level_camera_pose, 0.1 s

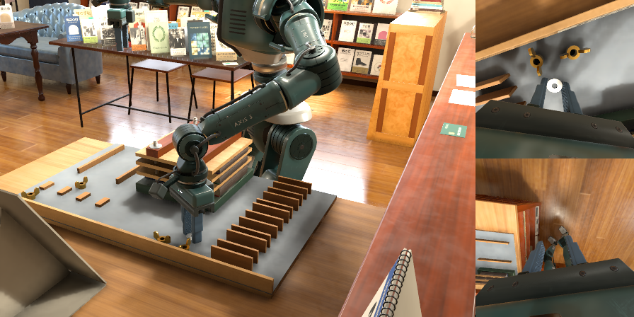R -373 340 1622, 0 100 0, 11 0 99, 42. L -87 579 884, 0 100 0, -55 0 84, 29. Base. Camera 603, 1 42 91, 100 -2 0
R407585655500600500511500599042 L478645471500600500445500584029 B500500500

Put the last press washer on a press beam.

L478640472500600500445500584023
